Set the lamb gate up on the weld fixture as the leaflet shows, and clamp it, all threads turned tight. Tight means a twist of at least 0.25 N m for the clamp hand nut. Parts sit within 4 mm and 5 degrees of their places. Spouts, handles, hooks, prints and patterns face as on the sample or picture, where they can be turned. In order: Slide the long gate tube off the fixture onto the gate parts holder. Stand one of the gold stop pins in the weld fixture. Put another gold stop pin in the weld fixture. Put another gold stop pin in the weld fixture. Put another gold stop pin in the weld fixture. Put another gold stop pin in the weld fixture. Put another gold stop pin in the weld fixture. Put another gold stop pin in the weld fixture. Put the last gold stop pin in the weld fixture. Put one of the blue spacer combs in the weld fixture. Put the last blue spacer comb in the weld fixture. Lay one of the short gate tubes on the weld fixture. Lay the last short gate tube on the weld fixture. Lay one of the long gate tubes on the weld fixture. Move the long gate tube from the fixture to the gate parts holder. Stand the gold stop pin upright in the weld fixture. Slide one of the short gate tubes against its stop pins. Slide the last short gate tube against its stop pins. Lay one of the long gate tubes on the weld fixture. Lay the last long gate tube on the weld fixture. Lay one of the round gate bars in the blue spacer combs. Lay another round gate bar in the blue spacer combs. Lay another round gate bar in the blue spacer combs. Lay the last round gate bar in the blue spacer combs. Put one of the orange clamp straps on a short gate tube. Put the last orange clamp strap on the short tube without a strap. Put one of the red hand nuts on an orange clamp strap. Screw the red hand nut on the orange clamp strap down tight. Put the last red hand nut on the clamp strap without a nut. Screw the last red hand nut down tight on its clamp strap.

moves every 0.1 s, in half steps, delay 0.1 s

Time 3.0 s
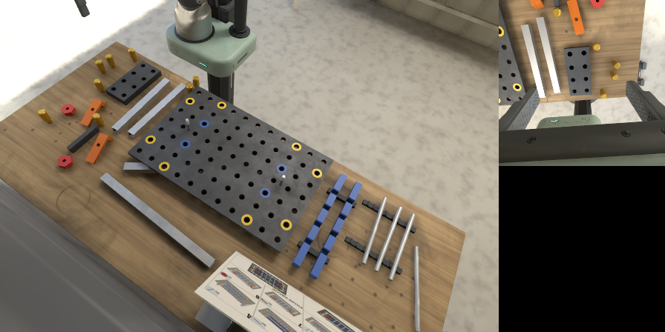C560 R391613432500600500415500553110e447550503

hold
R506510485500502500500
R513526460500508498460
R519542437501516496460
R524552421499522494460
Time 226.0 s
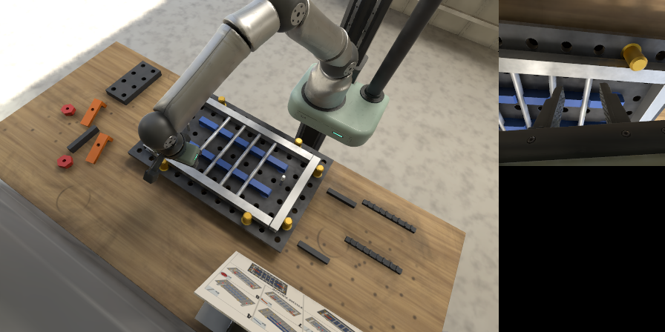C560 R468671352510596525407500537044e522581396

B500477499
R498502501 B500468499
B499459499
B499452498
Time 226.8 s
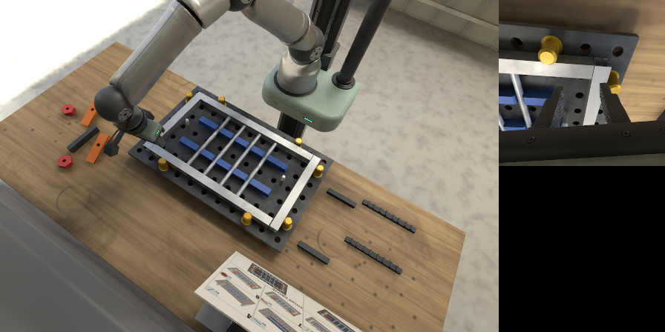C560 R437672373511596525407500538044e489581417

B499433497
B499432498
B500434498
B500437498
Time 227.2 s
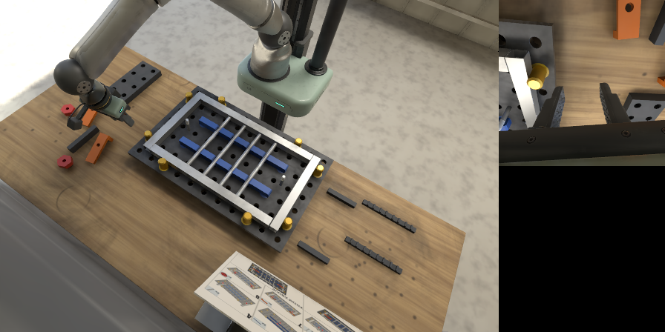C560 R411672390511596525408501538044e463581434

B500441497
B500446498
B500452498
B500459498
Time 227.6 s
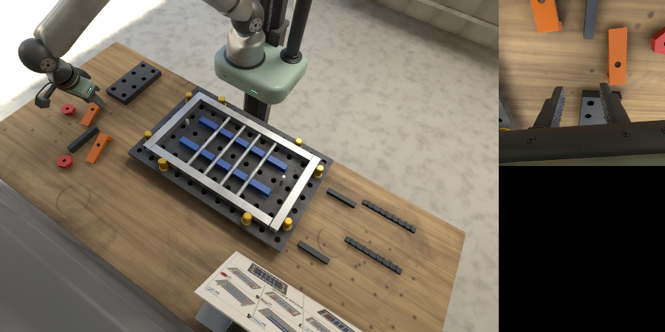C560 R389672404511596525408501539044e442581448

B501467499
B501477500
B500486500
B500494499
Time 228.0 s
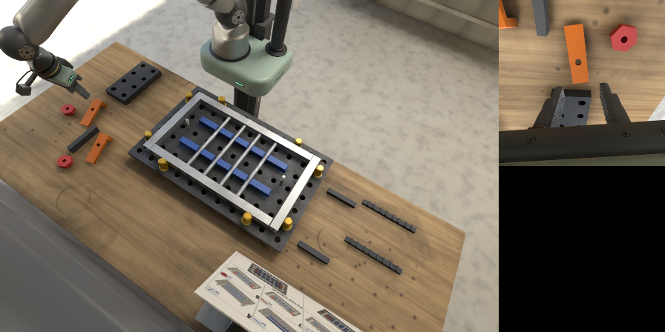C560 R377672412511596525408501539044e433581454

hold
hold
hold
hold
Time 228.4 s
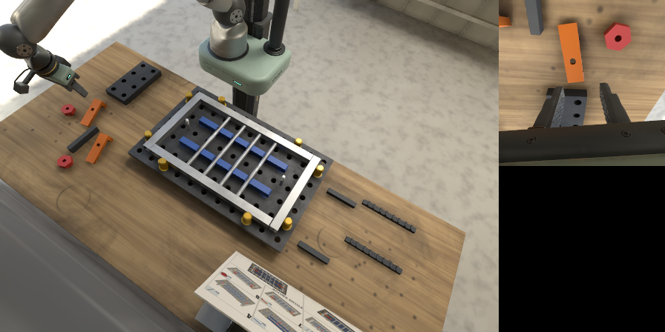C560 R377672412511596525408501539044e432581454

R505522497
R510546494500498500500
R510558492500496500500
R512558493500496500500
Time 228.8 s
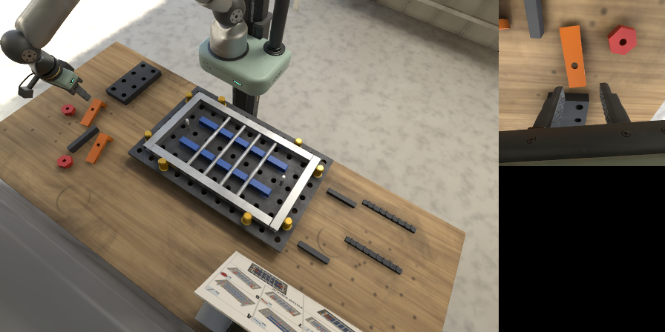C560 R378678411511596525408501538044e431583452

R511558496
R508552502
R506546508
R504536507
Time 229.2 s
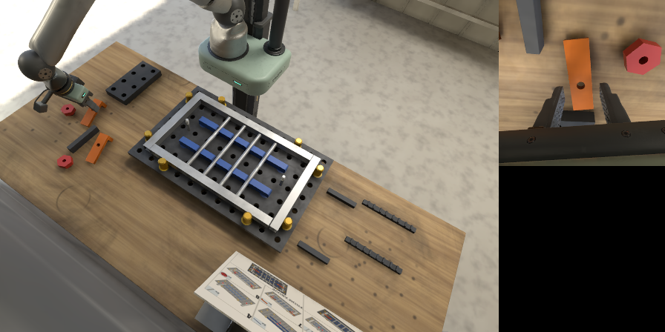C560 R380691411511596525407501537044e429587450

R503520505
hold
hold
R500500500500498502460
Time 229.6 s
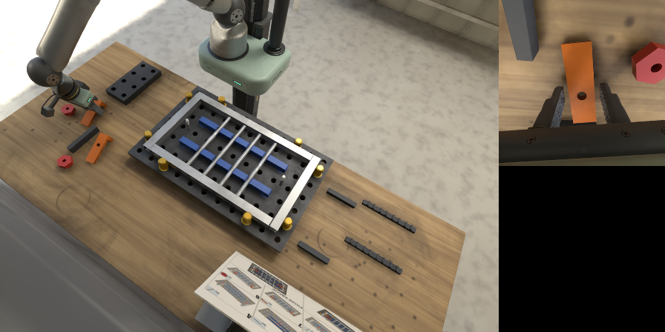C560 R381694412511596525407501537044e429588450

R500500500500498502460
R500500500500500500461
hold
R500494500
R500470500
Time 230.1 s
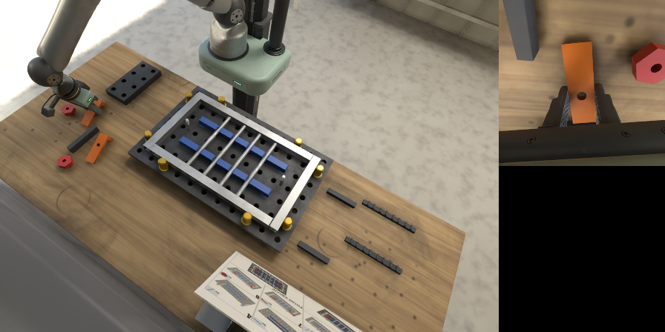C560 R381694412510596525407500537030e429587450

R500442500
R500428500500502500500
R500430498500504500500
R507436497499514504500
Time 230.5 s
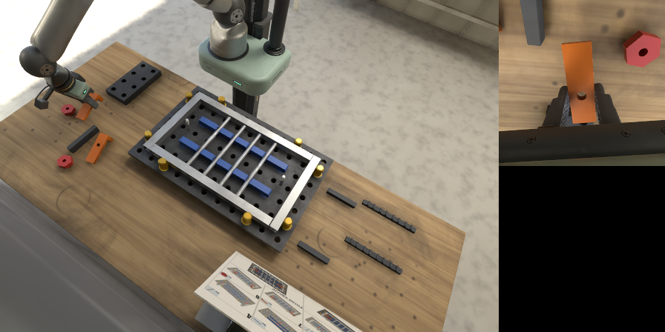C560 R381682412510596525407500538030e433581452

R517442496500526508500
R528448492500532510500
R540452489498534510500
R552462487498534510500
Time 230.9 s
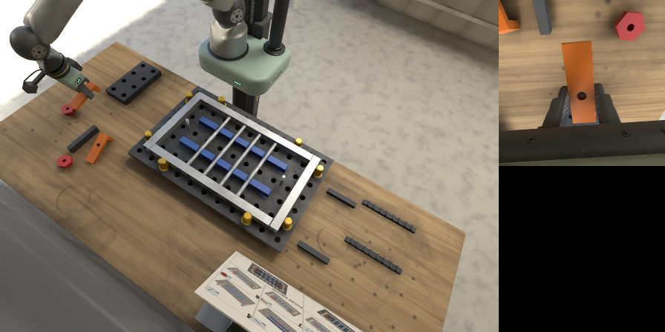C560 R385670411509597522417495555030e441573454

R559472485498534510500
R561482483498534508500
R563488486498536508500
R563492484498536508500
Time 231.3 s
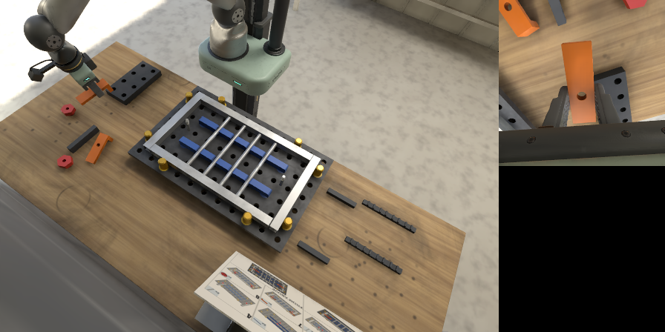C560 R398665407507598519435491575030e451566456

R563496484496534507500
R563498484496534507500
R566498482496536507500
R566498482497536505500
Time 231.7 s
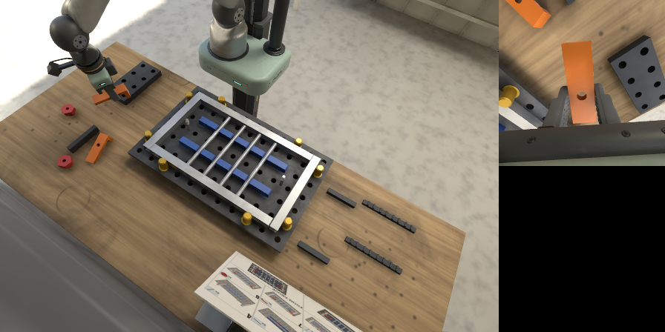C560 R413664404506599514458489590030e460562457

R563498484497534505500
R563498484497536505500
R565498484497536505500
R565498484497534505500
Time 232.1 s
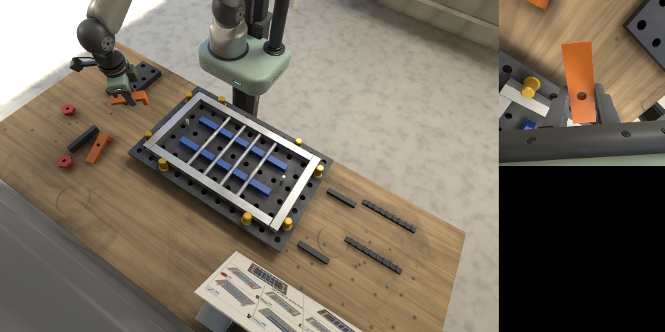C560 R427664400504599510485490598030e468558459

R566498482497536505500
R566498482495536505500
R563498484495536505500
R563496484495536503500
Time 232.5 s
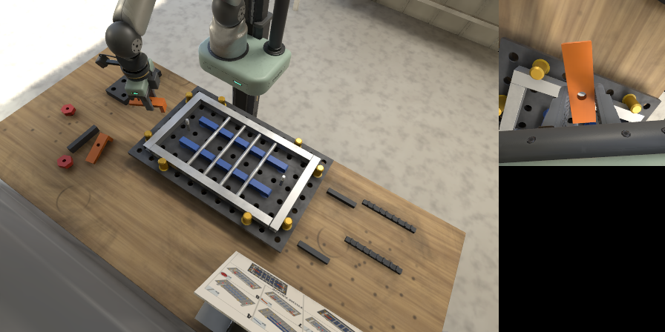C560 R442664396502600506513494599030e475556461

R565498484495536503500
R565498484495536503500
R563500484495534503500
R555508486496532501500
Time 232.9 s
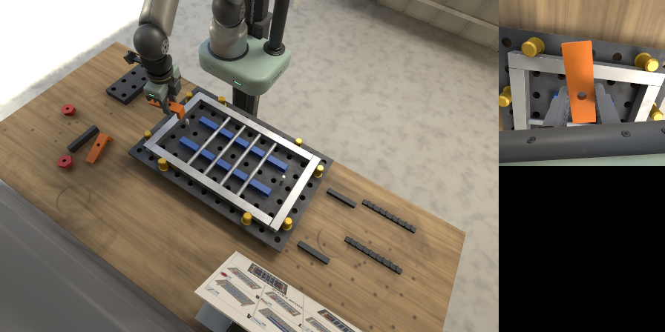C560 R456664393501600502540498592030e481555462

R542518489496526501500
R524532493498514500500
R511542498500504500500
R504528499500502500500
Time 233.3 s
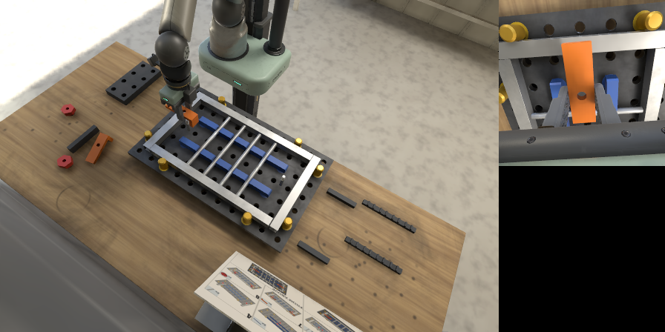C560 R464670391500600500554500584030e482556459

hold
hold
hold
R500508502
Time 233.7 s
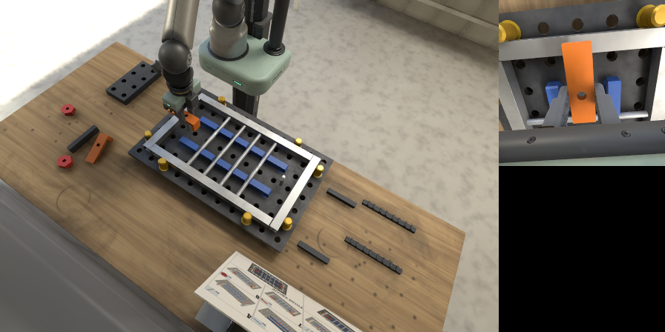C560 R464672390500600500554500584030e482556458

R500516502
R500520502
R500520500
R500522500500498502500
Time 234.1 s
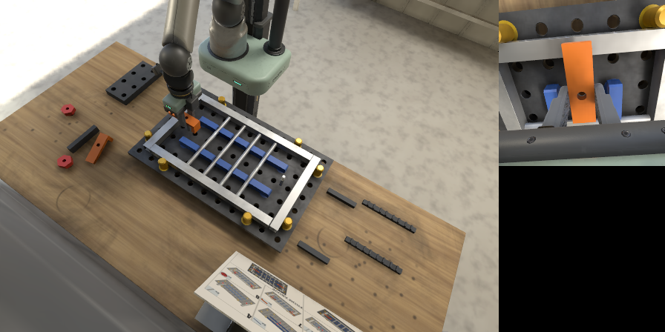C560 R464676391500600500554500584030e481557455

R500522500
R500520500
R500518500
R500510500
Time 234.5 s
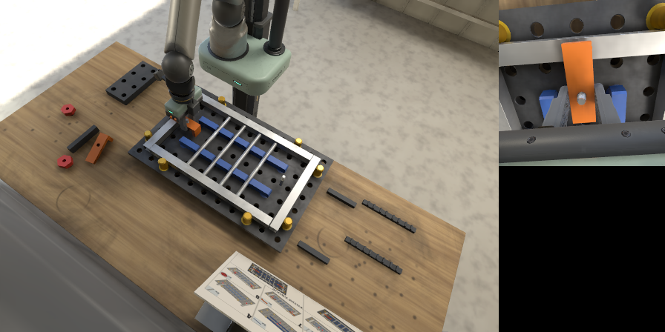C560 R464681391499600500554500584030e481559452

R500502500
R500500500
hold
R500502500500500500510
hold
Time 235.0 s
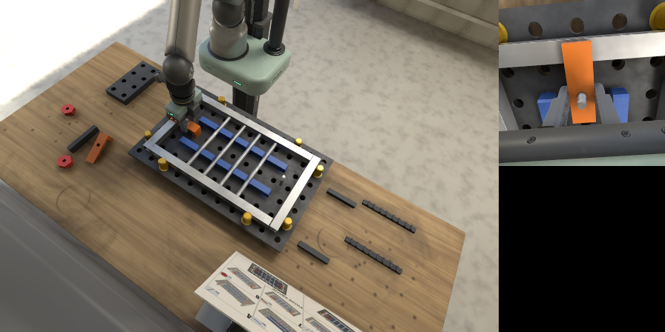C560 R464682391499600500553500585030e481559452

hold
hold
R500494500
R500470500
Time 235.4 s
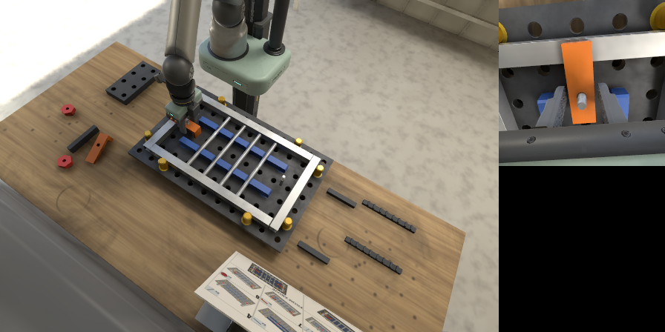C560 R464682391499600500553500585040e481559452

R500446500
R496442499502496499500
R488450497502490499504
R473466494502480499500
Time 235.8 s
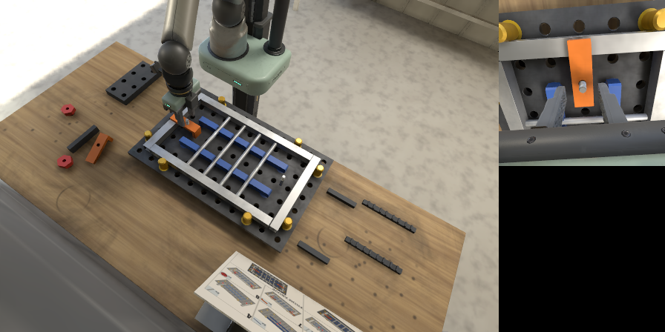C560 R463671390500600501550499586042e482556459

R459478491505470497500
R450492486507464497500e467512482
R446500485505464497500
R444504485505464497500
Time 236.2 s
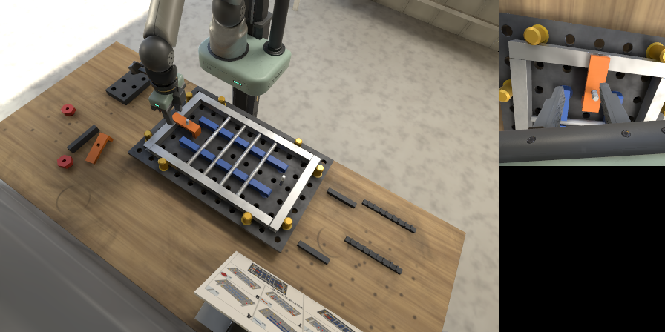C560 R452668388501600505527495596044e476558456

R444506485505462495500
R444506485505462495500
R443506487503464497500
R446504485503464495500
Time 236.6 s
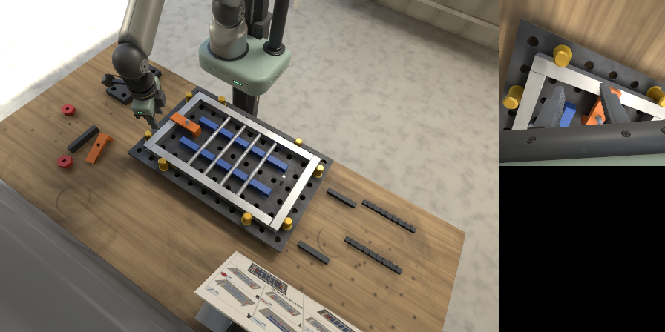C560 R440669385503600509498491600044e468562450

R446504485503464495500
R444506485503464495500
R444506485503462495500
R444504485504462493500
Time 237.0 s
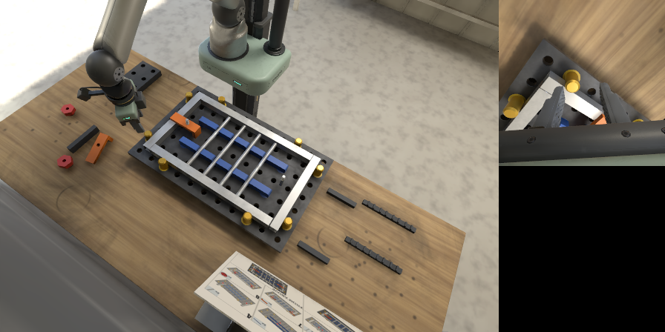C560 R428670381505599513470489595044e460568445

R445504487504464493500
R445504487504464493500
R446506485504464493500
R444506485502464492500
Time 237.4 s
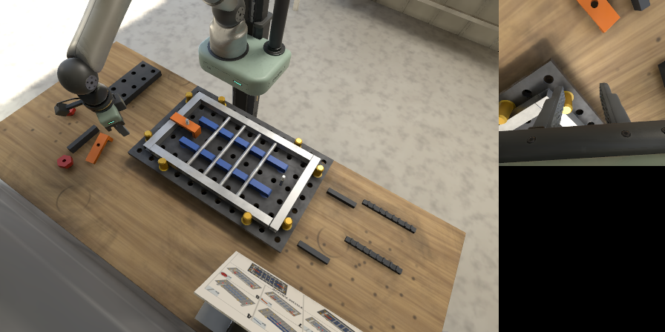C560 R415671378507598517444489582044e451576441

R444504485502464492500
R444504485502464492500
R446506485502464490500
R445506487502464490500
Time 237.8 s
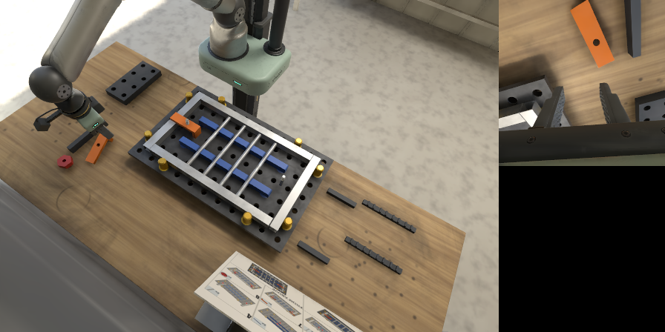C560 R403672375508597521423493563044e442586436

R447510488502466490500
R457524490502466490500
R468536495502468492500
R484540500501478494500
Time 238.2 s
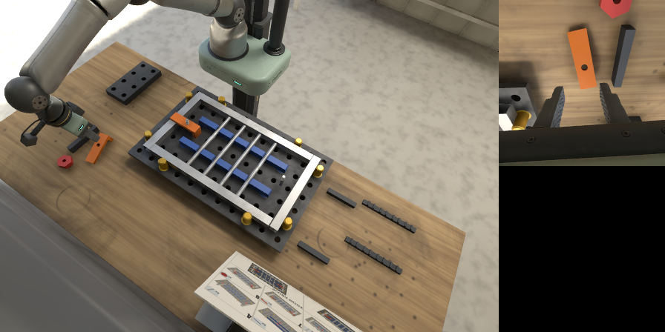C560 R393677373510596525409499541044e435597432

R495536503501488496500
R501522502
hold
hold
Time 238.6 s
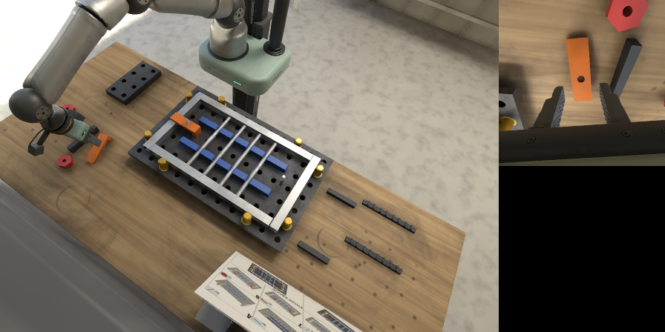C560 R393682373510596526407500536044e434600431

hold
hold
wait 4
R503518503
R506536508
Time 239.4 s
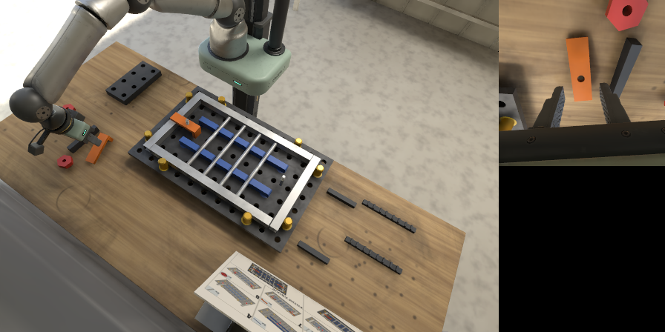C560 R393683374510596526407500536044e434600431

R506542512
R506538512
R504534509
R503530507
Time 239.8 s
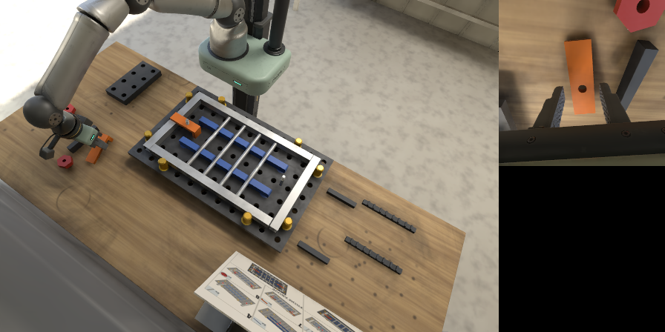C560 R395692376510596526407500536044e433601432

R501518504
hold
hold
R500498500500498502460
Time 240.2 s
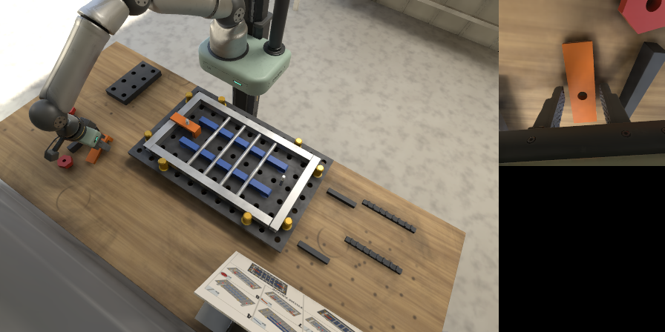C560 R395694377510596526407500536044e433601432

R500500500500498500460
R500500498500500500471
hold
R500494500
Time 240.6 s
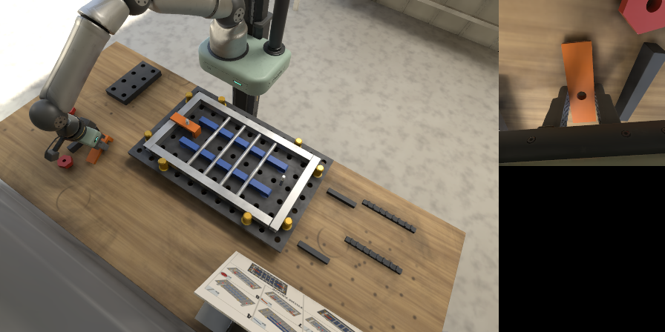C560 R395694376509596526406500535030e433601431

R500468500
R500438500
R509414498498496500500
R519408496497490497500e515454524
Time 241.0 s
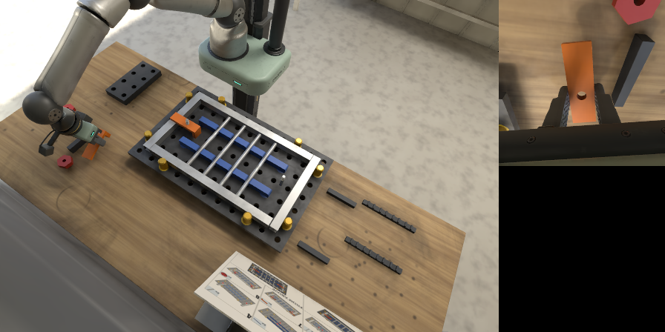C560 R395683376509596525406500534030e435595434

R550426489495482497500
R580454482495476495500
R600476476493474494500
R604488477493472496500
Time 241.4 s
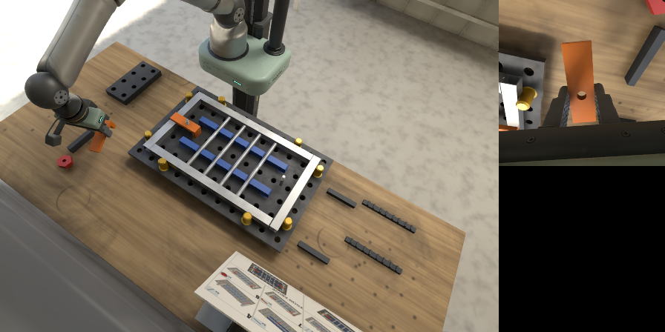C560 R411671373508597522402504518030e442585437

R606494477493472496500
R609494474493472496500
R606494475493472496500
R606494475493472496500
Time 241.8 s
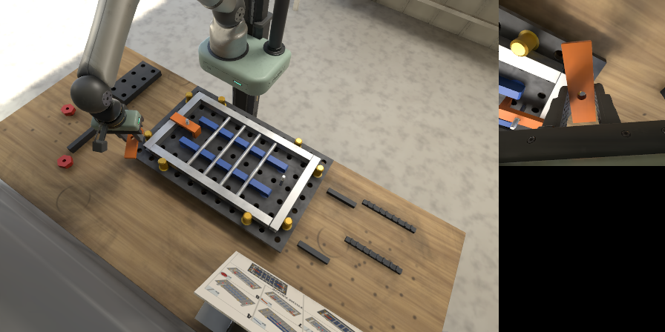C560 R435670367506598518400507496030e451578438

R608496476493472496500
R606496477493472496500
R606494475493472496500e528492492
R606494475494472499500e527496490
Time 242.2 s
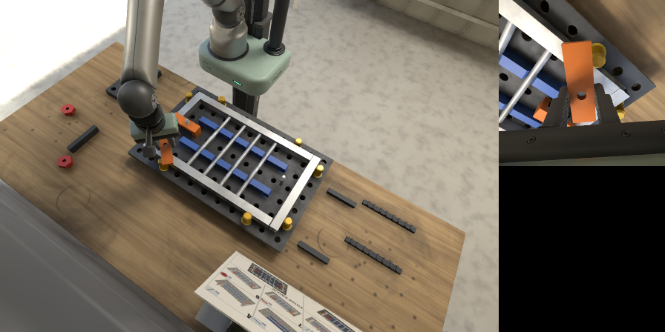C560 R459670362505599514404509474030e459575437

R606494475494472499500e532498487
R606494475492472498500
R604494475492472498500
R606494475494472499500
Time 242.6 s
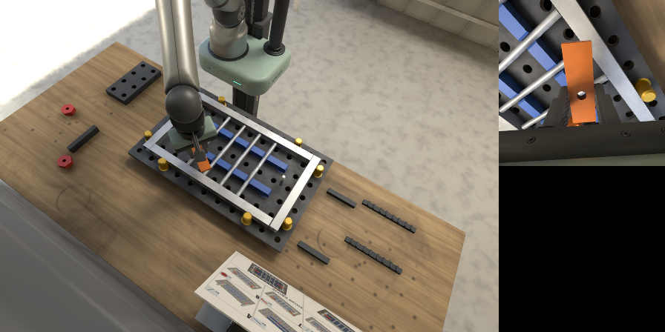C560 R482669356503599510412507453030e467575433

R606496475494472499500
R608496476494472499500
R608494478494472501500
R606494477494472501500
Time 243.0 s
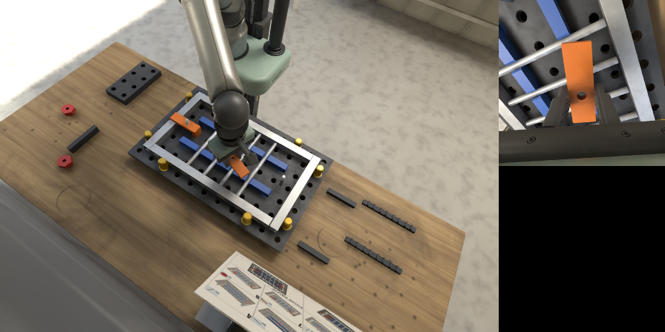C560 R506668351502600506424505435030e476577427

R606496475494472501500
R604496475494472501500
R600496478494474501500
R587502481496476501500
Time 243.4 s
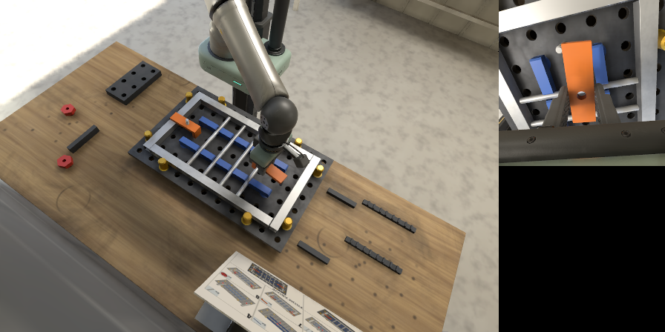C560 R529667346500600501440501420030e487582421

R556518488498484500500
R526532494498494500500
R507522497498498500500
hold
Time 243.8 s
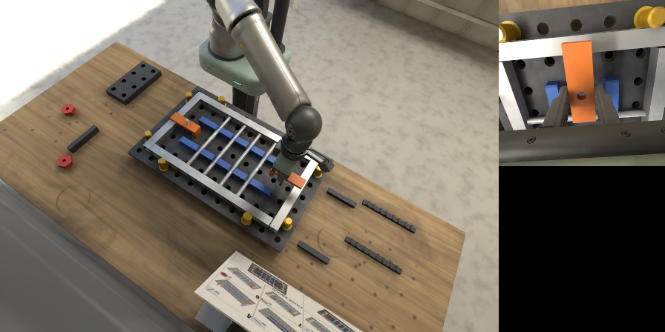C560 R537672344500600500446500416030e492586417

hold
hold
R498508501
R497516503
R498520501
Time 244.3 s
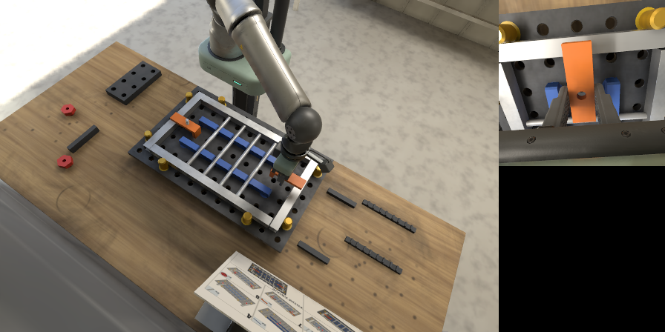C560 R537674344500600500446500416030e492586417

R498520500
R500522500
R500522500
R500520502e494510492
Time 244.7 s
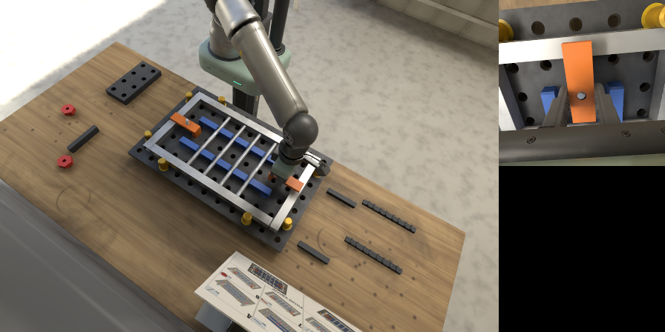C560 R537679344500600500446500416030e492588416

R500518500
R500512500
hold
hold
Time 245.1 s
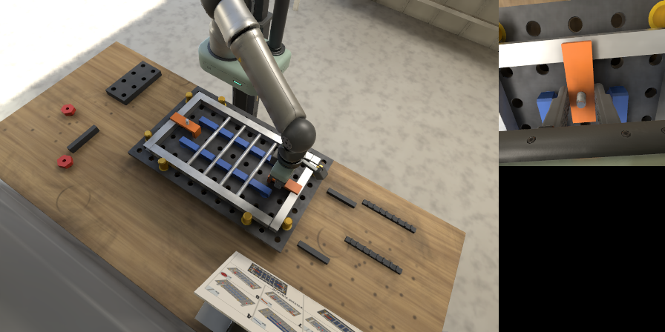C560 R537682344500600500446500416030e491590415

R500502500500502500510
hold
hold
hold
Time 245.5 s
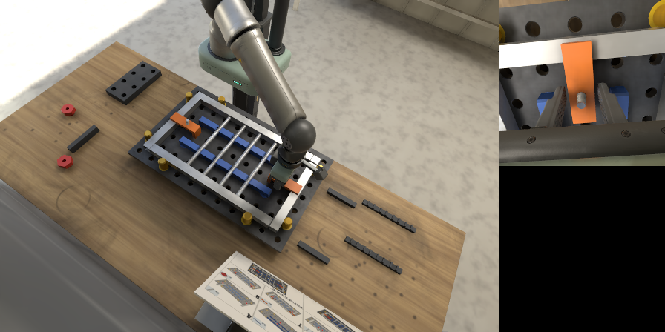C560 R537682344500600500446500416040e491590414

R500484500
R498458500
R483446502
R460452505500504500500
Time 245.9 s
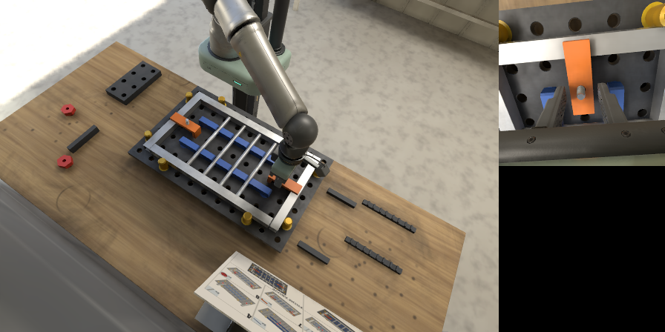C560 R535675344500600500446500416040e490586417

R431468507500508500512
R407488509500512500500
R395502511500512500500
R393504510500512500500
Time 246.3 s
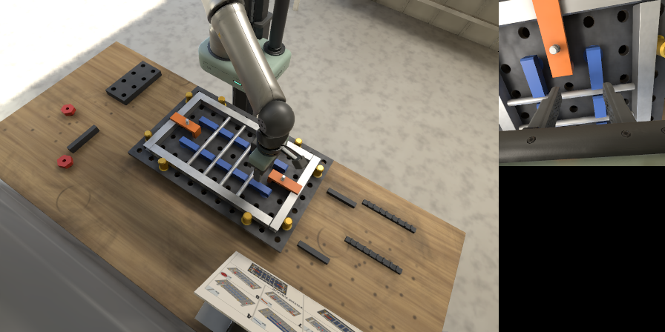C560 R516671346500600500439500421052e480580423

R393504510500512500500
R393504510502512500500
R393504510502512500500
R393502510500510500500
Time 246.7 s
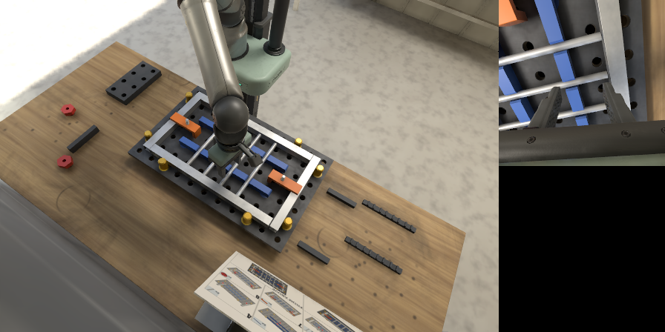C560 R493672348500600500432500427052e470577428

R391502510500510500500e450498521
R391504510500512500500e450502519
R393504510500512500500
R395504511500512500500
